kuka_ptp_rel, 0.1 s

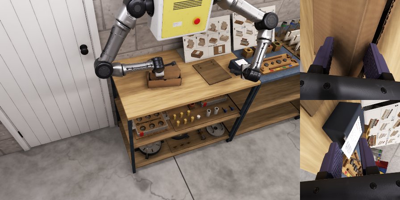R joints -42 61 -86 91 -80 -105 66, -136 -469 128, 83 -31 -47, 48 -5 87, 30. L joints -12 40 -94 128 -44 -73 -6, 25 76 119, 45 -30 -84, -84 17 -52, 51. Torso joints 756. Base. Camera -1050 547 1153, 62 -23 -75, -34 -94 1

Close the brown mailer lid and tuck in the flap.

R: PTP_REL {A1 0.50, A2 -1.18, A3 -0.22, A4 -7.40, A5 -2.63, A6 -0.05, A7 5.06}
L: PTP_REL {A1 -0.16, A2 -0.25, A3 0.25, A4 -0.20, A5 1.62, A6 -0.39, A7 -0.31}
L: GRIP(62.2)
